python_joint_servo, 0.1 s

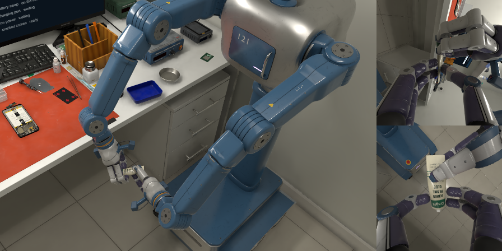R joints 102 -5 64 29 -51 -66, 580 -101 802, -20 35 -92, 67 73 13, 28, tips 0 -25 130, 12 20 131, -12 19 131. L joints 79 -8 44 76 -79 48, 552 -74 824, -21 -94 -26, 15 -30 94, 2, tips 0 10 145, 12 -10 147, -12 -7 146. Torso joints 765. Camera 1042 473 1804, -56 -43 -71, -69 71 12
right.servo_j([1.773, -0.087, 1.117, 0.509, -0.889, -1.145])
right.gripper.move(0.028)
right.move_thumb(0.000, -0.025, 0.130)
right.move_index(0.012, 0.020, 0.131)
right.move_middle(-0.012, 0.019, 0.131)
left.servo_j([1.383, -0.138, 0.762, 1.328, -1.380, 0.836])
left.gripper.move(0.002)
left.move_thumb(0.000, 0.010, 0.145)
left.move_index(0.012, -0.010, 0.147)
left.move_middle(-0.012, -0.007, 0.146)
torso.move(0.765)

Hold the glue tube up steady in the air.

right.servo_j([1.772, -0.087, 1.116, 0.509, -0.889, -1.145])
right.gripper.move(0.040)
right.move_thumb(0.000, -0.029, 0.130)
right.move_index(0.012, 0.027, 0.131)
right.move_middle(-0.012, 0.028, 0.131)
left.servo_j([1.384, -0.138, 0.762, 1.329, -1.380, 0.835])
left.gripper.move(0.000)
left.move_thumb(0.000, -0.004, 0.138)
left.move_index(0.012, 0.004, 0.141)
left.move_middle(-0.012, 0.003, 0.142)
